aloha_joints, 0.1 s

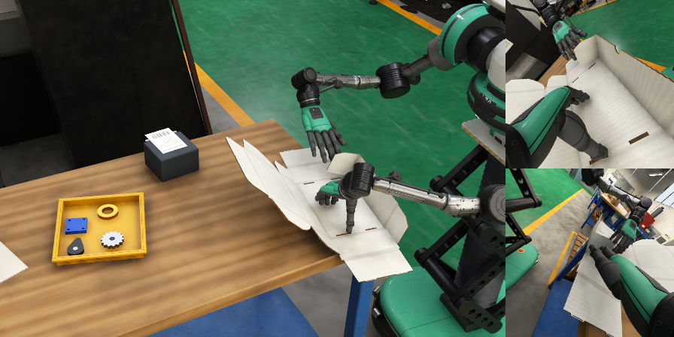R joints 29 37 -10 88 84 -95 -72, 466 -237 870, -1 15 -99, 4 99 15, 29, tips 56 103 74, 27 143 96, 5 153 103, -18 144 98, -40 122 85. L joints 54 16 -39 69 73 -84 -64, 543 40 865, 2 -3 -100, 5 100 -3, 96, tips 16 12 122, 21 -105 124, 4 -107 125, -13 -107 121, -28 -103 103. Torso joints 266. Base. Camera 1253 1245 1973, -29 -76 -57, -94 34 2
[0.938, 0.285, -0.673, 1.210, 1.271, -1.464, -1.109, 1.00, 0.016, 0.012, 0.122, 0.021, -0.105, 0.124, 0.004, -0.107, 0.125, -0.013, -0.107, 0.121, -0.028, -0.103, 0.103, 0.505, 0.637, -0.168, 1.543, 1.468, -1.667, -1.249, 0.31, 0.056, 0.103, 0.074, 0.027, 0.143, 0.096, 0.005, 0.153, 0.103, -0.018, 0.144, 0.098, -0.040, 0.122, 0.085, 0.266, 0.000, 0.000, 0.000]

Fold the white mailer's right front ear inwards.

[0.940, 0.271, -0.692, 1.175, 1.258, -1.463, -1.120, 1.00, 0.015, 0.007, 0.124, 0.021, -0.106, 0.124, 0.005, -0.108, 0.127, -0.013, -0.107, 0.122, -0.028, -0.104, 0.103, 0.578, 0.567, -0.251, 1.509, 1.436, -1.676, -1.188, 0.31, 0.056, 0.103, 0.074, 0.026, 0.143, 0.097, 0.004, 0.153, 0.102, -0.018, 0.145, 0.097, -0.041, 0.123, 0.085, 0.265, 0.000, 0.000, 0.000]
